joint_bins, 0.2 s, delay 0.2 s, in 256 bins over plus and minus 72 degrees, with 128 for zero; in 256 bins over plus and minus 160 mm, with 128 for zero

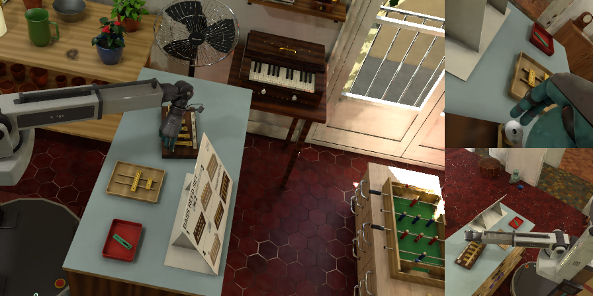R joints -19 84 215 -27 -110 132, 674 109 71, 0 0 -100, -44 -90 0, 37, tips 15 21 122, 24 73 123, 6 73 123, -9 31 78, -18 32 69. Torso joints 692. Base. Camera 529 -1178 1584, 17 63 -75, 98 -10 14

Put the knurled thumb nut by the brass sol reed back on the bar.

122 128 134 124 134 116 103 128 128 128 128 128 128 128 128 128 128 128 128 128 128 128 128 128 128 128
